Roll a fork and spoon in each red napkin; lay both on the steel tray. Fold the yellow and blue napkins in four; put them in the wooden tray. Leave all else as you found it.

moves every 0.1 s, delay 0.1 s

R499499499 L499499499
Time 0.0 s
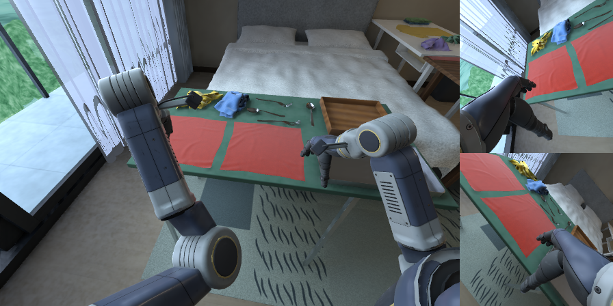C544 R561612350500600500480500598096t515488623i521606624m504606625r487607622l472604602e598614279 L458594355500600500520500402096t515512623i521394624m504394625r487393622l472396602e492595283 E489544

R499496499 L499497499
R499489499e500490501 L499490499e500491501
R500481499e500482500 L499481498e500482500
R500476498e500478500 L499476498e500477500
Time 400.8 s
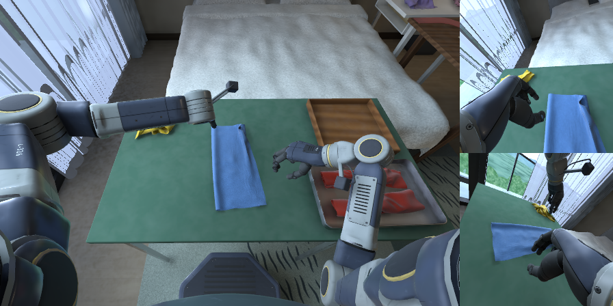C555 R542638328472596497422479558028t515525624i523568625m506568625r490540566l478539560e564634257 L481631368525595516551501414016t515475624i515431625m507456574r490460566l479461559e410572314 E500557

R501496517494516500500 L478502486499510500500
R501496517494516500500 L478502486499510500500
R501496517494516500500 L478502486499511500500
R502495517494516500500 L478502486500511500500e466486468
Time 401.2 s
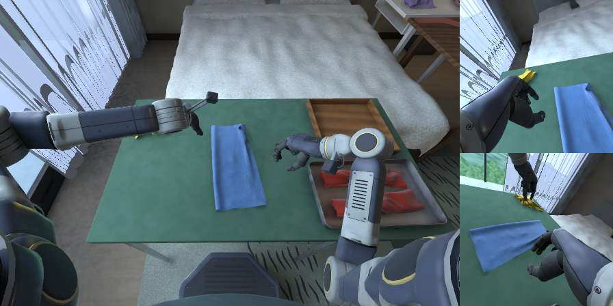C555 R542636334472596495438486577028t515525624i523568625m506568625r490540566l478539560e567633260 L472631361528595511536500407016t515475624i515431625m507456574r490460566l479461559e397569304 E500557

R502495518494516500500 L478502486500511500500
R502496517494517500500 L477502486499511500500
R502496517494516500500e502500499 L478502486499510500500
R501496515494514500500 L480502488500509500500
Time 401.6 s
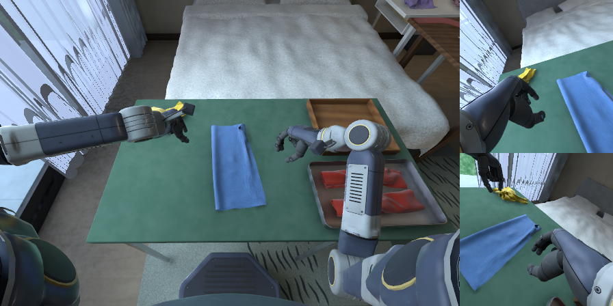C555 R543633341471595493459494591028t515525624i523568625m506568625r490540566l478539560e570632264 L462631354529595507521501402016t515475624i515431625m507456574r490460566l479461559e386564292 E500557

R501497514495513500500 L483502490500508500500
R501499511496510500500 L487501493499507500500
R502500508498507500500 L491502495499505500500
R501500505499503500500 Le490491481
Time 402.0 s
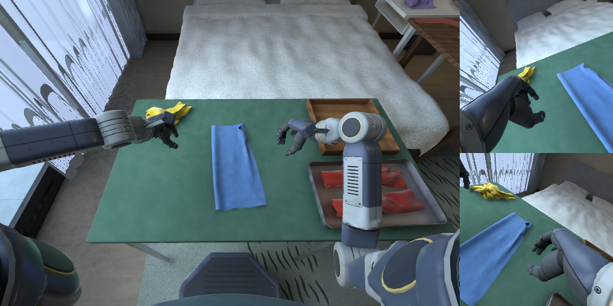C555 R543631345470595492474499597028t515525624i523568625m506568625r490540566l478539560e573631268 L456631349530595504511501401016t515475624i515431625m507456574r490460566l479461559e382559285 E500557

L499502501
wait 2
R500502502
hold
R501503502
hold
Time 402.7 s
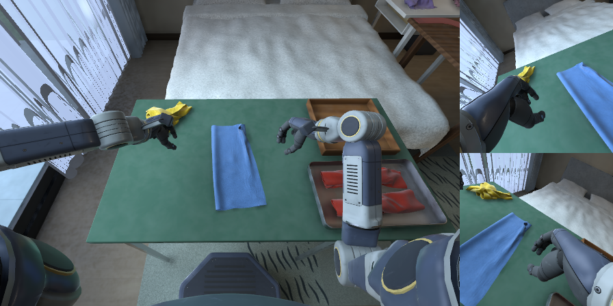C555 R543631345470595492474499597028t515525624i523568625m506568625r490540566l478539560e573631268 L456631349530595504511500401016t515475624i515431625m507456574r490460566l479461559e382559285 E500557

hold
hold
Rt500499501i500502501
Rt500491502i499511503m499491494
Rt499478502i496524502m499481478
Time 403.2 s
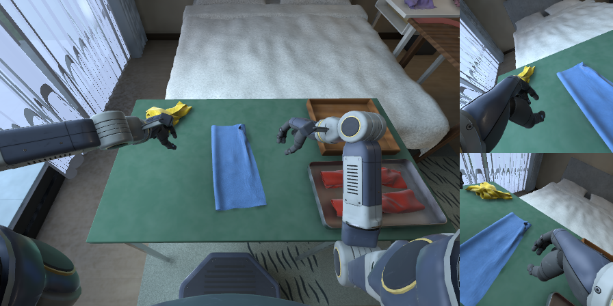C555 R544631345470595492474499597031t515522625i523572627m506566624r490540566l478539560e573631268 L456631349530595504511500401016t515475624i515431625m507456574r490460566l479461559e382559285 E500557

Rt500469499i496531498m500477461
Rt500472497i494525496m500486460
Ri497514496m501495477
Ri496505498m501500489
